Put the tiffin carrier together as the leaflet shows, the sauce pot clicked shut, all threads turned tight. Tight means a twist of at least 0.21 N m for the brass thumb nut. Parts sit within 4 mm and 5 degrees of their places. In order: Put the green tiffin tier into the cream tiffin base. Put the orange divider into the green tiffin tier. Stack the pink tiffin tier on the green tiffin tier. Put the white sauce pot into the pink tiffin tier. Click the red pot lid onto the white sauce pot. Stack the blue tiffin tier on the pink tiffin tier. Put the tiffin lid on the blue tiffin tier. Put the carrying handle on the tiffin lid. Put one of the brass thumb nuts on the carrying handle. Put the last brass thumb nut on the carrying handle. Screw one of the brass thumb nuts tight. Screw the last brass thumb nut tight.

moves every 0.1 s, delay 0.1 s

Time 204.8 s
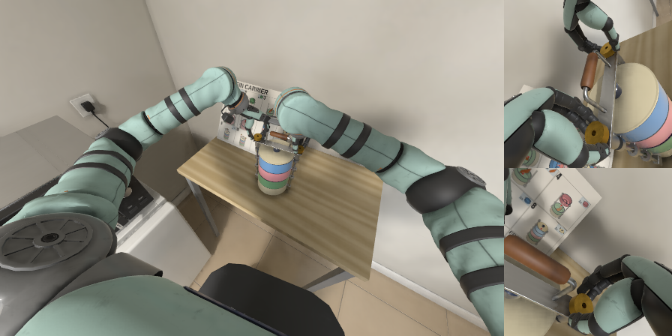C550 R535591347500600500568499573023t511522604i520556605m506559605e579562287 L502591363500600500403500474024t514478604i520441606m505443605e419567324 E520547

Rt501498500m500502500 L501498498501498500500t500503500i500498500m500497500
Ri500502500 L500499498500499500500
Rt500498500
Rt500498500i500501500 Lt499501500m500499500
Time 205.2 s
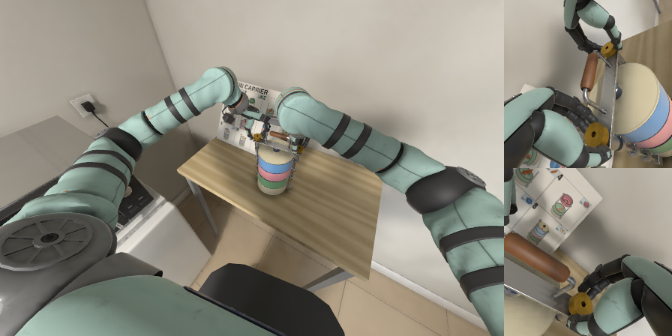C550 R535591348501600500567499575028t512520604i520559605m506561605e578562287 L502591363500600500404500472029t514481604i520439606m505440605e418568324 E520547

R501498499500499500500i500501500 L501498499500499500500t499501500
R502499499500494500500t501498500i500501500 L501498498500494500500e502502500
R502499499500487500500t501499500 L501498498500487500500m500499500
R501499498500475500500i500501500 L501498498500475501500
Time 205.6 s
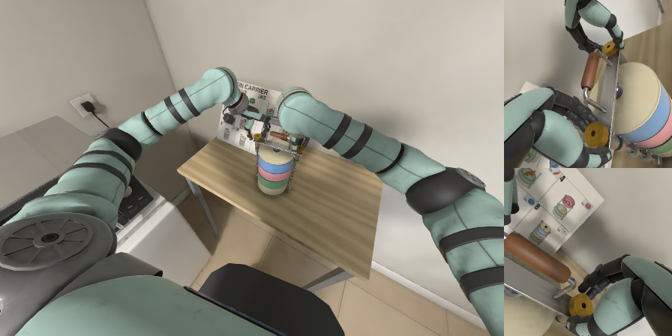C550 R535591348501600500564499577030t512518604i520560605m506561605e579563287 L502591363500600500405500468030t513482604i520439606m505440605e418568324 E520547

R501499498500464500500 L501498498500464501500
R501498498500460501500 L501498498501460500500e503492503
R501498498500459501500 L501498498501459500500
R501499498500458500500 L501498498500459500500
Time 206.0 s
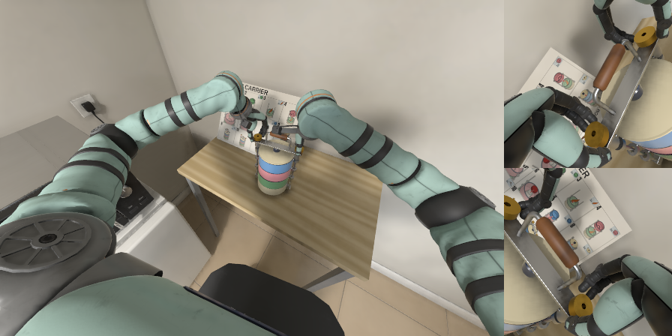C550 R535591348500600500513500599031t513518604i520561605m506561605e589572281 L502591363499600500437500423031t513482604i520439606m505439605e419564325 E520547

R501499499501461500500 L501498499500461500500
R501498499501476501500 L501498499501476500500
hold
L499498498500499500500
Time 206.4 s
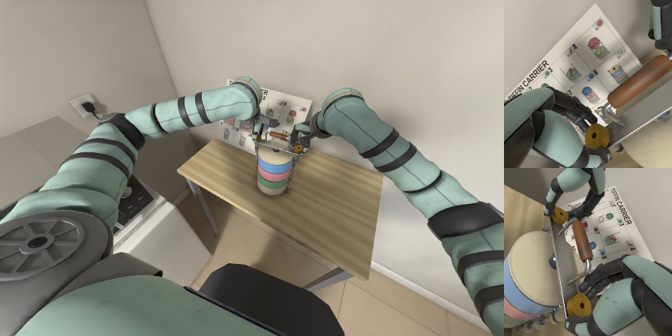C550 R535591348500600501468499595031t513518604i520561605m506561605e592574278 L502591363500600501476500403031t513482604i520439606m505439605e423560328 E520547

Rt500503500i500498500m500497500 Lt499497500i500504500m500502500
Rt500505500i500493500m500495500 Lt499495500i500506500m500508500
R500499499i500491500 L501499499m500509500
Rt500499500i500496500m500495500 Lt500496500i500506500m500504500
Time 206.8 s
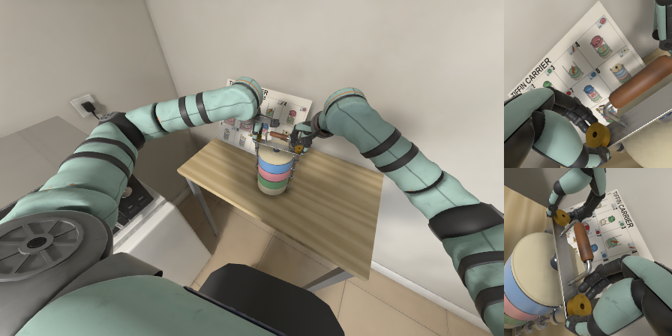C550 R535591348500600501469499595026t513520605i520557605m506558605e592574278 L502591363500600500477500403024t512479604i520442606m505443605e424560328 E520547

Rt500499500i500496500m500495500 Lt501499500i500502499m500499500
Rt500501500i499500500m500499500 Lt502489497i500506498m500503498
Rt501513497i499496499m499497498 Lt503479493i499510496m500508496
Rt502523493i499492497m499493496 Li499510497
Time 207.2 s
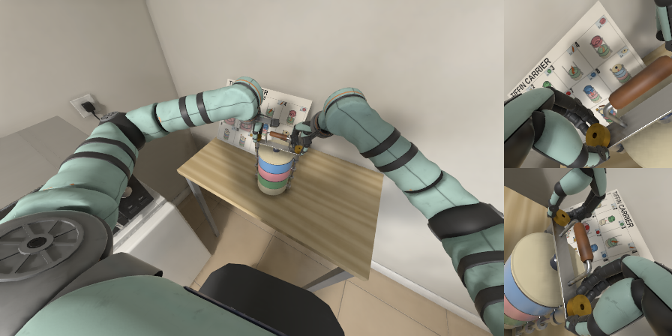C550 R535591348500600501469499595024t513518605i520554605m506556606e592574278 L502591363500600500477500403022t512479604i520444605m505445604e424560328 E520547

Rt503529490i498488496m499489495 Li498510497
Lt503479492i498512496m500508497
Ri498488496m500488495 Lt503476492i498514496m500510497
R501501499 L501500498t504475491
R501503499500502500500 L501502498500502500500m500510496
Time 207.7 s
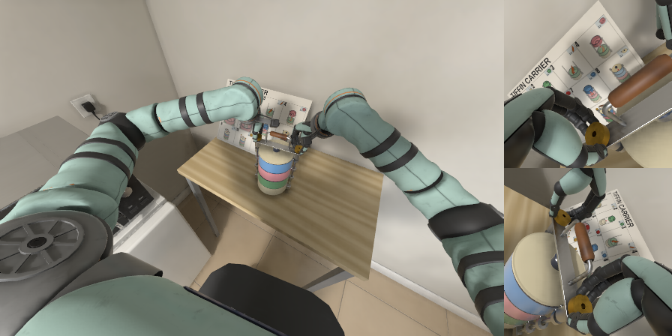C550 R535591348500600501469499595020t513522604i520553605m505555605e592574278 L502591363500600500477500403019t512477604i520444605m505446604e424560328 E520547

R501502499500509500500 L501502499500510500500
R501502499500517500500 L502502499500517500500
R500502500500520500500 L501502499499520500500
R501502500500521500500 L501502499499521500500
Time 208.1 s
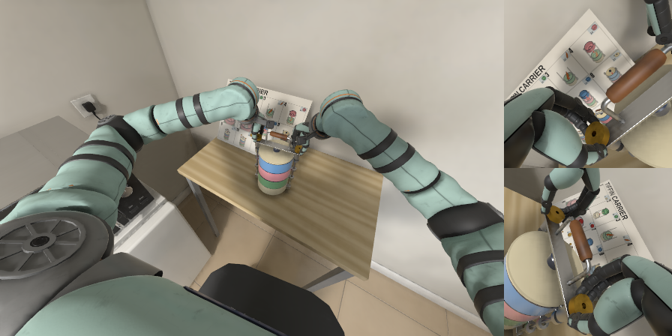C549 R535591348500600501485499599019t511522604i520552605m505555604e591573280 L502591364500600501460501408019t512476604i521444605m506446604e421562327 E520547

R501502499500521500500 L502502498500521500500
R501502499500521500500 L502502498500521500500
R501502499500521500500 L501502498500521501500
R502502499500520500500 L501501498500521501500e497509497
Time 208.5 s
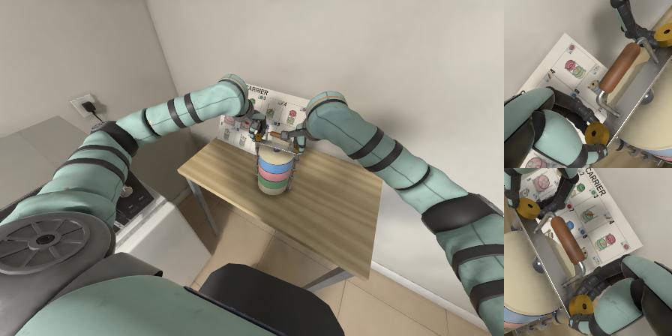C550 R535591348500600501516499599019t510522604i520552605m506555605e588571282 L502591364500600500434500425019t512476604i521444605m506446604e418564325 E520547

R501501499500520500500t507526490 L501502498499521500500
R501502499499521500500 L502502498499521500500t505476491i497515495m499510496
R501502498500521500500 L501501497500520500500
R501501498500520500500t506520494i498491497m499490497 L501501497500519500500t503481494i498511497m499507498
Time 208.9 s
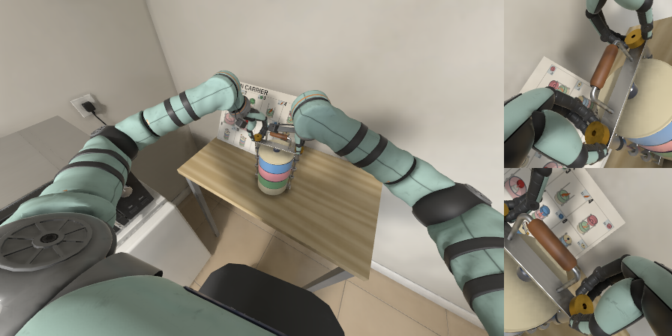C550 R535591348500600500545500589019t510522604i520552605m506556605e582567285 L502591364500600500414500449019t513477604i520444605m505447604e417567324 E520547

R501501498500512500500t502507499i499497499m500496499 L501502498500512500500t500493498i500504499m500502499
Rt500499500i500501500m501500500 L501502498500505500500t498500500i501500500m501499500
R501501498500501500500t500499500i500501500m500501500 L501501497t498501500i501499500m501498500
R501501498t500498500i500502500m500501500 Lt498501500i500498500m501497500
